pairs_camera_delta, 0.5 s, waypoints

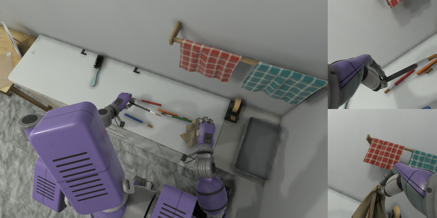R 164 55 945, -2 -39 92, 25 -89 -38, 0, tips 15 42 125, 22 51 126, 5 48 126, -13 47 121. L -176 -35 1143, 24 8 97, -37 93 2, 5, tips 15 -35 125, 21 -54 126, 3 -55 126, -13 -47 122. Base. Camera 1965, -8 -36 -93

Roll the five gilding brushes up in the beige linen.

R: position x=-1 y=-24 z=-28 rotation rx=+5.7 ry=+4.6 rz=-0.1 thumb thumb_x=+2 thumb_y=+22 thumb_z=-10 index index_x=-3 index_y=-14 index_z=-6 middle middle_x=+0 middle_y=-7 middle_z=-4 ring ring_x=+0 ring_y=+0 ring_z=+0 | L: position x=-20 y=+18 z=+54 rotation rx=-8.3 ry=-3.6 rz=+2.8 grip=-5 thumb thumb_x=+1 thumb_y=-20 thumb_z=-7 index index_x=-1 index_y=+13 index_z=-5 middle middle_x=+1 middle_y=+8 middle_z=-4 ring ring_x=+0 ring_y=+0 ring_z=+0 | base forward=+0 left=+0 turn_left=+0.0
